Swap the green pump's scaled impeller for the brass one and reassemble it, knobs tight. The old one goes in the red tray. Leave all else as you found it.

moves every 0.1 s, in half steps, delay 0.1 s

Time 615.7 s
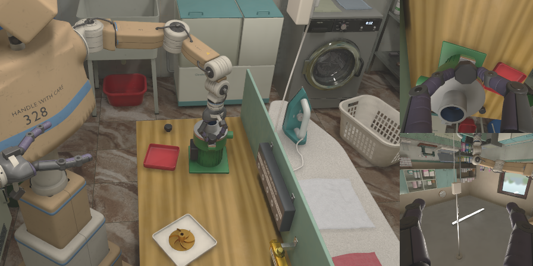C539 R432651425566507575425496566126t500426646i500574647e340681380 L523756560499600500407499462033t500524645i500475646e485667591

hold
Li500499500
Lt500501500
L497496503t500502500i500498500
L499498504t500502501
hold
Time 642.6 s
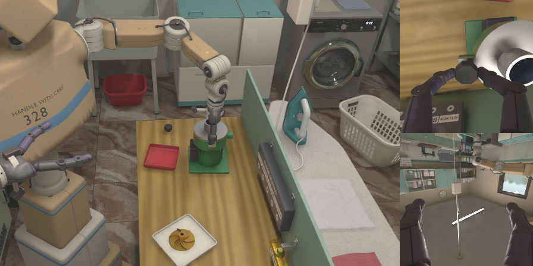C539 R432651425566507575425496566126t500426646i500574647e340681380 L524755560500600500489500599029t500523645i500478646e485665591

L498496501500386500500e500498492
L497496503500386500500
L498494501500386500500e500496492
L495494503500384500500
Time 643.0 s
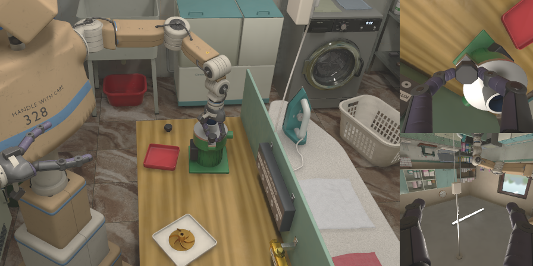C539 R432651425566507575425496566126t500426646i500574647e340681380 L524755560500600500420500559029t500523645i500478646e485664591

L496494501498384499500
L497496503500390500500
L498496501500422500500
L498496499500458500500
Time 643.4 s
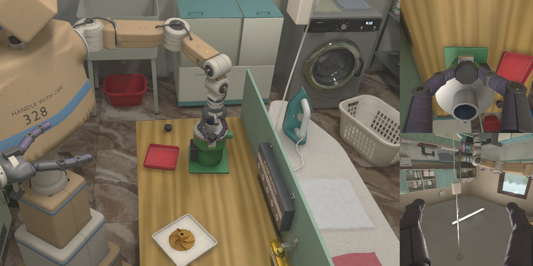C539 R432652425566507575425496566126t500426646i500574647e339681380 L523755561500600500402500481029t500523645i500478646e485666592

L498496501500482500500
hold
hold
L490482497501512498500e502486501
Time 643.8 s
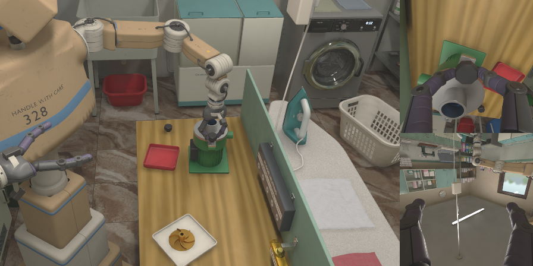C539 R432652425566507575425496566126t500426646i500574647e339681380 L523754560499600500408499462029t500523645i500478646e485667591

L480470490501528498500e501468504
L458478478500550500500e498472506
L436498467499570502500e501486504
L431520466500584500500
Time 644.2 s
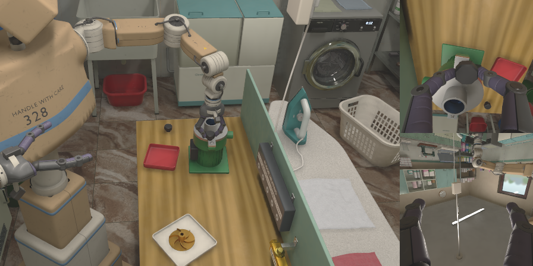C539 R432651425566507575425496566126t500426646i500574647e340681380 L519751558500600500402500481029t500523645i500478646e484662593

L436532467500590500500
L446544472499588502500
L453548476499586502500
L460552480499586502500
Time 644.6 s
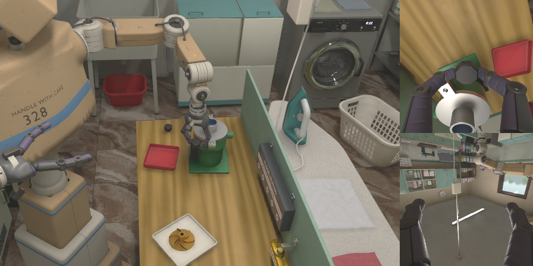C539 R432651425566507575425496566126t500426646i500574647e340681380 L506758551500600501409500542029t500523645i500478646e484664593

L463556483499588502500
L469558485498590499500
L472562488498590499500
L476564489500588500500
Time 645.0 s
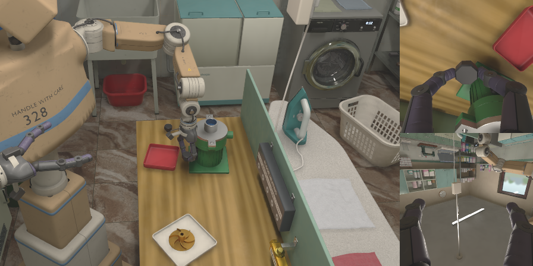C539 R432652425566507575425496566126t500426646i500574647e340681380 L499770547500600501453500588029t500523645i500478646e485670589

L479570492500588500500e500532463
L485572494498584499500e498532462
L490570497498580499500e495540465
L492564500498568499500e493542473
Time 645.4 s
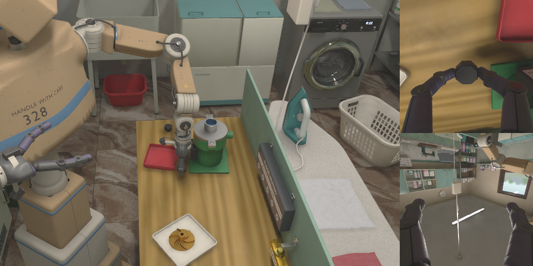C539 R432652425566507575425496566126t500426646i500574647e339681380 L495785544500600500515500599029t500523645i500478646e485677582

L496556501500552500500e489544480
L498544501500532500500
L498530501499512498500t500486495i500522492
L497514503t500495499i500508498
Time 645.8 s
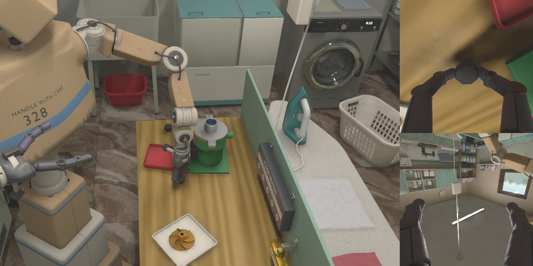C539 R432652425566507575425496566126t500426646i500574647e340681380 L494798544499600500551500586029t500523645i500478646e483686577

Lt500501500i500499500
L499498502500500500500t500503500i500497500
Lt500505500i500495500
Lt500507500i500493500
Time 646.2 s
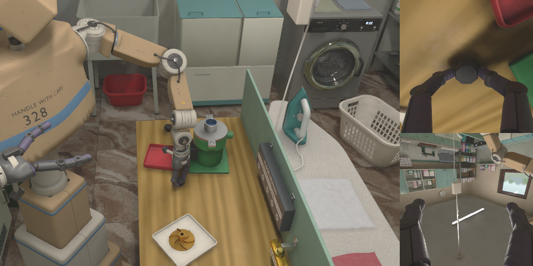C539 R432651425566507575425496566126t500426646i500574647e340681380 L494800544500600500552500585033t500525646i500476647e482687577

Lt500505500
Lt500502500i500497500
hold
hold
L497470503500502500500t500509500i500490500
